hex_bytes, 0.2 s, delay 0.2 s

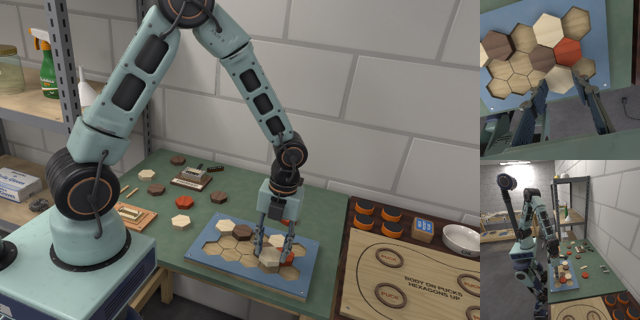R 127 596 663, -1 100 1, 95 2 -33, 51. Base. Camera 657, 4 47 88, 100 -8 0

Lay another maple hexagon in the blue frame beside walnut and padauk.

800800800800800800B01800800800
